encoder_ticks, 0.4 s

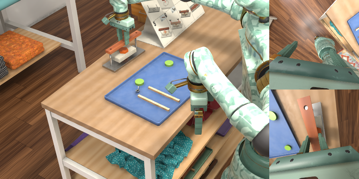R joints 111 34 -102 52 -114 108 -71, 657 -332 110, 0 1 -100, 81 -59 -1, 29. L joints 143 77 -101 132 164 -132 106, 351 319 220, 0 0 -100, 0 -100 0, 110. Torso joints 227. Base. Camera 415 1307 1098, 10 -79 -61, -99 -8 -6
3316,2436,892,2641,753,3274,1237,29,3673,2921,900,3550,3913,551,3253,110,227,0,0,2048

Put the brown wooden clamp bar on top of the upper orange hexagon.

3312,2420,886,2588,754,3272,1201,18,3673,2921,900,3550,3913,551,3253,110,227,0,0,2048
